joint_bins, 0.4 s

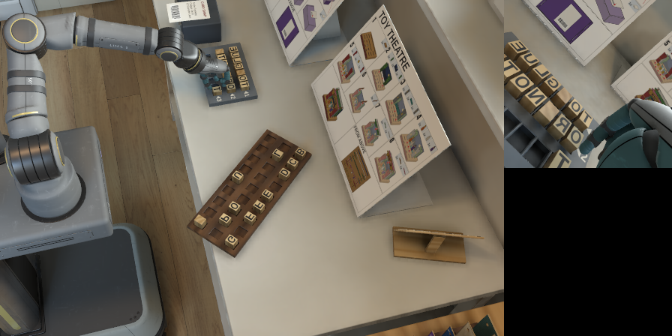R joints -92 63 -83 108 76 38 -16, 503 218 52, 3 0 -100, 100 -2 3, 14, tips 13 21 104, 13 58 105, 6 37 62. Torso joints 402. Base. Camera 290 -796 1255, 16 52 -84, 97 -26 3

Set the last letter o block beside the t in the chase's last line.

131 127 112 159 127 130 131 45 128 128 128 128 128 128 128 128 128 129 128 128 128
